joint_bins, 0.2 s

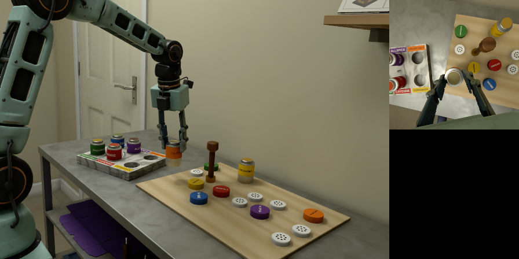R joints -13 14 -3 99 5 56 -20, 530 101 135, 19 9 -98, 45 -89 1, 48. Torso joints 236. Base. Camera -78 -723 450, 62 74 -25, 77 -63 5

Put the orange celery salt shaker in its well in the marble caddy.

119 138 137 114 127 133 128 63 128 128 128 128
